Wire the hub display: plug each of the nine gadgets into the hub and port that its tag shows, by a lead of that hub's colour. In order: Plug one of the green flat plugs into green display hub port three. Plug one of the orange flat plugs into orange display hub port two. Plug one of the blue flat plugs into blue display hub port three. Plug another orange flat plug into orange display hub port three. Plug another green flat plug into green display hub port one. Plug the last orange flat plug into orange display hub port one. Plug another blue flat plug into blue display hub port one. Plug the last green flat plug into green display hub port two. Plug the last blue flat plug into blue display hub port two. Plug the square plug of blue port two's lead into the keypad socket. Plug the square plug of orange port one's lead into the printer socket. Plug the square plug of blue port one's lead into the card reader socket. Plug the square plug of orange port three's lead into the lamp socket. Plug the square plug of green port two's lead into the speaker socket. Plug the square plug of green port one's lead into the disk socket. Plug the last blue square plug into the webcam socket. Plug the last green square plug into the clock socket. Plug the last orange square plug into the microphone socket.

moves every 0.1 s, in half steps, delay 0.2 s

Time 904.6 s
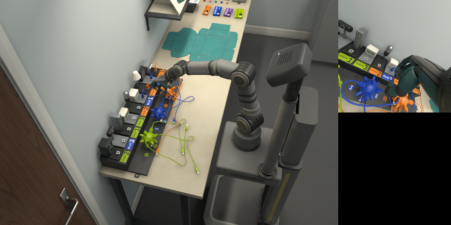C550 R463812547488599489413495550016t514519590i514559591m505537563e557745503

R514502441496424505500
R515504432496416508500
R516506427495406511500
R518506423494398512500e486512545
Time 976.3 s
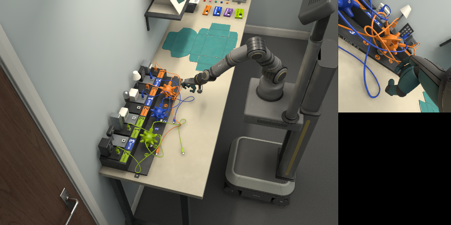C550 R501856588489599509417486554013t514522591i514557591m505536563e580755555

R500518503
hold
hold
hold
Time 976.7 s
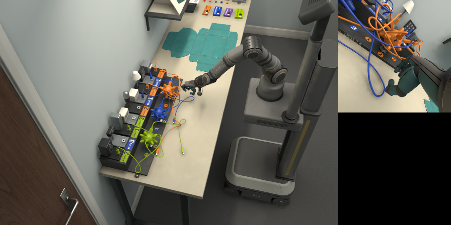C550 R501861588489599508417486554013t514522591i514557591m505536563e576757558

R500500500
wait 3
R500528500e483510525
R502552499e467520539
R502560499498500501500
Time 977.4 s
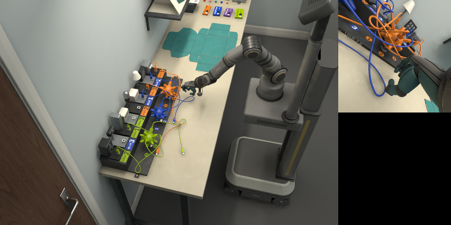C550 R501861588489599508417486554013t514522591i514557591m505536563e576757559

R499548498
R499530498e478514524
R500518500t500503500i500497500e487508519
Rt501505500i501495500
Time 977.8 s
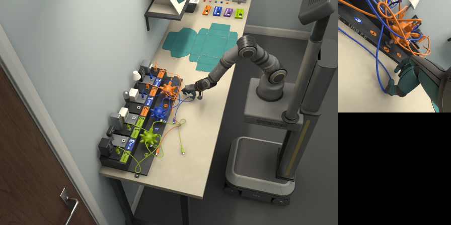C550 R501869588488599508417486554013t514522591i514557591m505536563e571760564

hold
Ri501495500
Ri500495500
Ri500495500
